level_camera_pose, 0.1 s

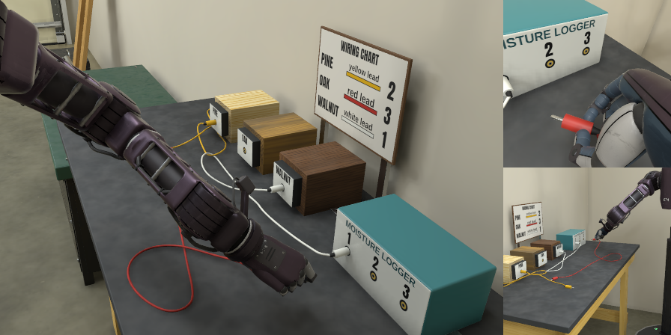R 74 520 622, 25 84 49, 85 6 -53, 3, tips 15 28 90, 15 48 92, 6 37 53, -8 35 47, -18 35 43. Base. Camera 586, 1 46 89, 100 -2 0
R519630406525584549585506447003t500500500i500500500m500500500r500500500l500500500 B500500500

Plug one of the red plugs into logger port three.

R527630398531584544569511429000t502516492i503485490
